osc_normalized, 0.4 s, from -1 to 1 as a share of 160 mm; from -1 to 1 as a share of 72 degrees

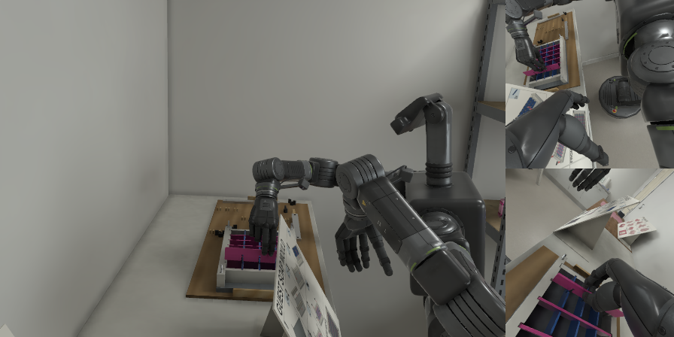R 455 84 99, 2 7 -100, -20 98 7, 0, tips 15 39 124, 24 53 126, 6 54 125, -10 43 56, -22 42 50. L 178 323 201, -39 16 -91, -42 84 33, 96, tips 15 12 123, 21 -106 124, 4 -106 125, -13 -107 122, -28 -104 102. Base. Camera 196 1338 659, 23 -94 -25, -97 -25 4

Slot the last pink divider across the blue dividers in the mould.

[-0.009, -0.006, -0.002, 0.000, 0.000, 0.000, 1.00, 0.000, 0.000, 0.000, 0.000, 0.000, 0.000, 0.000, 0.000, 0.000, 0.000, 0.000, 0.000, 0.000, 0.000, 0.000, 0.000, 0.000, 0.000, 0.000, 0.000, 0.000, -1.00, 0.000, 0.000, 0.000, 0.000, 0.000, 0.000, 0.000, 0.000, 0.000, 0.000, 0.000, 0.000, 0.000, 0.000, 0.000, 0.000, 0.000, 0.000]
